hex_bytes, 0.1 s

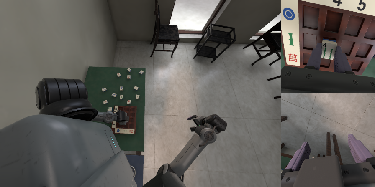R 384 710 33, 0 100 0, 51 0 -86, 94. L -139 871 85, 0 100 0, 4 0 100, 31. Base. Head 59 69. Camera 928, 0 93 36, 100 0 0

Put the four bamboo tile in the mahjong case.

8008008008008008000008048027C5800800800FFF800800800800800
